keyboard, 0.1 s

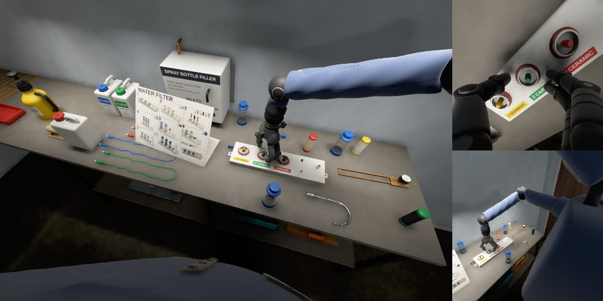R 184 754 570, 0 100 1, 44 1 -90, 67, tips 0 -45 177, 15 44 178, -15 46 178. Base. Camera 827, 0 80 60, 100 0 0

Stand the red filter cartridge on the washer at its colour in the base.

> d6 r6 w2 i1 e4 x10 index 0 -1 0 middle 0 -1 0
